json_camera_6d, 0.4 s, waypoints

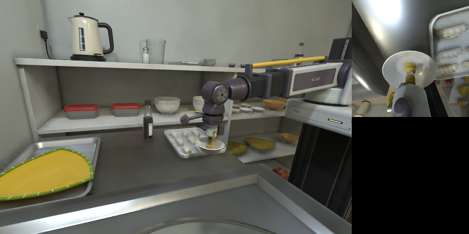R 114 111 577, -4 96 28, -32 -28 90, 0. Camera 330, 4 -96 -28
{"arm": {"position": [0.114, 0.111, 0.577], "rotation": [-0.945, 0.058, -0.322, -0.324, -0.281, 0.903], "gripper": 0.000}}

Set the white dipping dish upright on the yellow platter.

{"arm": {"position": [-0.034, 0.114, 0.547], "rotation": [-0.945, 0.057, -0.322, -0.325, -0.281, 0.903], "gripper": 0.000}}
